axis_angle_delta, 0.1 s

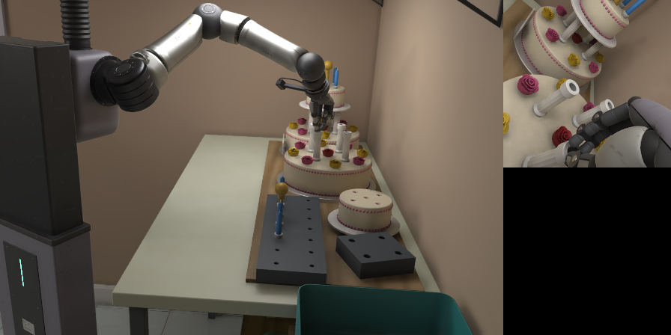R 473 -449 195, 1 -1 -100, 100 2 1, 3, tips 13 32 104, 20 48 106, 6 48 105, -8 34 55. Base. Camera -799 -1044 547, 80 51 -32, 54 -84 3

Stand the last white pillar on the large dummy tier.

position: -0.1 -0.2 -1.3; rotation: 0.38 0.92 -0.04 0.9; gripper: 0.8; thumb: -0.1 -0.2 0.0; index: 0.1 0.6 0.2; middle: 0.0 0.1 0.1; ring: 0.0 0.0 0.0
base: 0.0 0.0 0.0
